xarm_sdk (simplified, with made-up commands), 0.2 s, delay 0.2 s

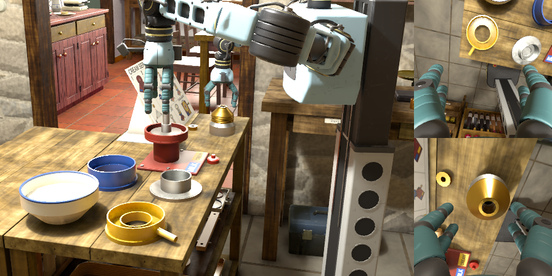R 288 -478 124, 2 -2 -100, -100 -5 -2, 83, tips 19 -51 131, 19 48 132, -19 49 132, -19 -49 131. L 447 272 329, 0 0 -100, 0 -100 0, 112, tips 19 66 131, 19 -66 131, -19 -66 131, -19 66 131. Base. Camera 342 1397 631, 0 -94 -33, -100 0 2
right.set_servo_cartesian([288.2, -478.3, 124.0, -179.0, -1.4, -87.1])
right.set_gripper_position(633)
right.move_thumb(18.6, -51.0, 131.5)
right.move_index(18.6, 48.4, 132.0)
right.move_middle(-18.6, 49.0, 131.5)
right.move_ring(-18.6, -48.8, 131.5)
left.set_servo_cartesian([446.7, 272.5, 328.8, 180.0, 0.1, 0.0])
left.set_gripper_position(850)
left.move_thumb(18.6, 66.1, 131.0)
left.move_index(18.6, -66.1, 131.0)
left.move_middle(-18.6, -66.1, 131.0)
left.move_ring(-18.6, 66.1, 131.0)
base.move(0.0, 0.0, 0.0)

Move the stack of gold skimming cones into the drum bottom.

right.set_servo_cartesian([278.7, -489.9, 122.5, -180.0, 0.0, -87.4])
right.set_gripper_position(704)
right.move_thumb(18.6, -54.8, 131.1)
right.move_index(18.6, 54.3, 131.4)
right.move_middle(-18.6, 55.0, 130.9)
right.move_ring(-18.6, -54.7, 130.8)
left.set_servo_cartesian([446.6, 272.3, 328.9, 179.9, 0.1, 0.1])
